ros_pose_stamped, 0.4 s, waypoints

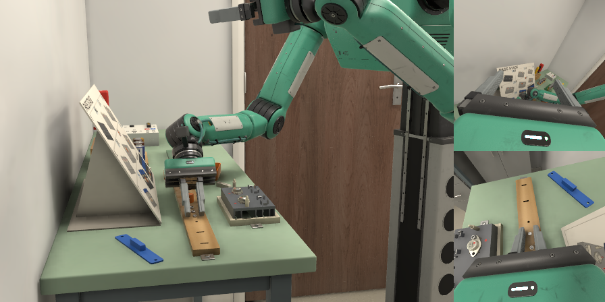R 639 68 28, 21 71 -67, 96 -28 0, 18. L 611 223 432, 34 -94 -7, -92 -35 18, 110. Base. Camera 1066 1077 388, -44 -87 -21, -89 45 -1
right_pose: {position: {x: 0.6385, y: 0.0683, z: 0.0285}, orientation: {x: -0.732, y: -0.546, z: -0.325, w: 0.244}}
right_gripper: {position: 0.0184}
left_pose: {position: {x: 0.6113, y: 0.2231, z: 0.4320}, orientation: {x: 0.635, y: -0.363, z: 0.520, w: 0.441}}
left_gripper: {position: 0.1100}
base: {forward: 0.0000, left: 0.0000, turn_left: 0.000}

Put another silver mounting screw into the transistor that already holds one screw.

right_pose: {position: {x: 0.6382, y: 0.0687, z: 0.0274}, orientation: {x: -0.733, y: -0.546, z: -0.324, w: 0.245}}
right_gripper: {position: 0.0074}
left_pose: {position: {x: 0.6114, y: 0.2232, z: 0.4318}, orientation: {x: 0.635, y: -0.363, z: 0.520, w: 0.440}}
base: {forward: -0.0001, left: 0.0002, turn_left: 0.000}
